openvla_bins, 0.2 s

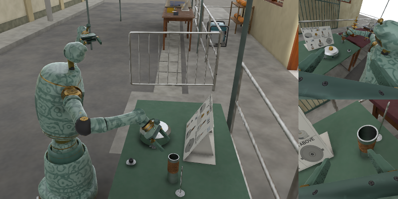R 85 242 1423, 68 72 12, -36 47 -80, 90. L -415 -408 1909, 49 60 -63, -86 24 -44, 110. Base. Camera 1048, 0 -89 -46

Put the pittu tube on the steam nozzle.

125 139 97 116 124 106 210 128 128 128 128 128 128 255 128 128 128
